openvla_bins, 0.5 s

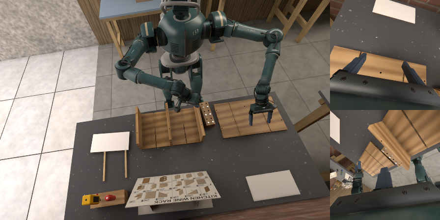R 180 -26 958, 57 36 74, -75 -15 65, 0. L 581 75 1039, 14 91 39, -99 14 1, 100. Base. Camera 1105, -8 -48 -87

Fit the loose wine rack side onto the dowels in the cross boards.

128 128 128 128 128 128 0 131 155 137 128 128 128 232 128 128 128
